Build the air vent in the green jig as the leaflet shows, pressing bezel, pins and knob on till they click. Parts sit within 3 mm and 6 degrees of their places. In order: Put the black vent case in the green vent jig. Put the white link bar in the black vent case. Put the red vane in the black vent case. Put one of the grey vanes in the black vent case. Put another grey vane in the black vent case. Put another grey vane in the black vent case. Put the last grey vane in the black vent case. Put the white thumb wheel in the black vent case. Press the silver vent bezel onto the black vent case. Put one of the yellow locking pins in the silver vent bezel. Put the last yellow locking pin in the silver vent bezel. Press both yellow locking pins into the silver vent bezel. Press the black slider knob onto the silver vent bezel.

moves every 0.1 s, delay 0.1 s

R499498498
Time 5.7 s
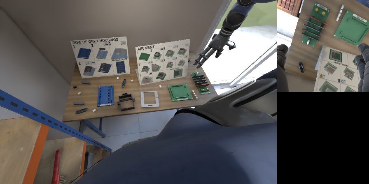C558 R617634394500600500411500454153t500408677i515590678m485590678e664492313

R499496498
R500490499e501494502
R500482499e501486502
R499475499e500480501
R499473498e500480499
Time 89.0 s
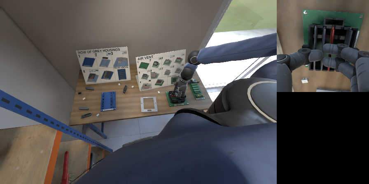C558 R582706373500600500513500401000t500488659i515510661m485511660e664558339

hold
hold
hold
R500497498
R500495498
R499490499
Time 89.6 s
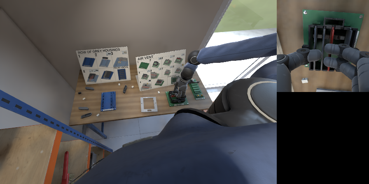C558 R582706373500600500513500401004t500486659i515512661m485512660e664558339

R499484499t500498500i500502500m500502500
R502477501
R507475503
R516482509501500500500
R526491518
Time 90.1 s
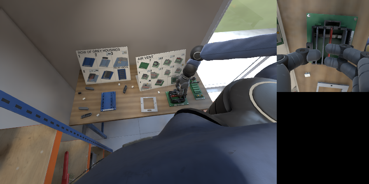C558 R585696376500600501513501401007t500485659i515514661m485514661e669556332

R536497524502500500500
R541499527503500501500e512499476
R543499528e511500477
R543498528503500500500e509501481
R542497528504500500500e507500485
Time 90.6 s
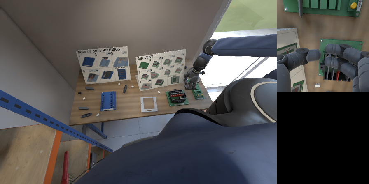C558 R607695391498600504513504401007t500484659i515514661m485514661e675555321

R542499527e506500487
R540500526503501500500
R536503525504501499500
R526512516
R515518509
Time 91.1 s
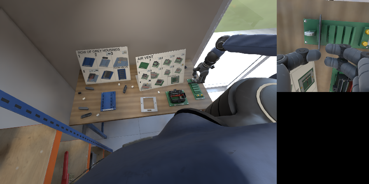C558 R626697404498600508512508401007t500484659i515514661m485514661e676555318

R506518503501500500500
R501514500
R499507499
R499501498
hold
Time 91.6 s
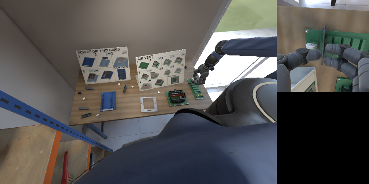C558 R629705406498600509512509401007t500484659i515514661m485514661e675555321

hold
R499504499
R499510499500500499500
R500511499
R500509500
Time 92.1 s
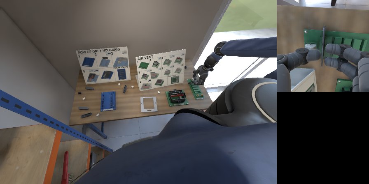C558 R629708406499600508512508401007t500484659i515514661m485514661e673556324

R499506498
R499503497
R499500497
hold
hold
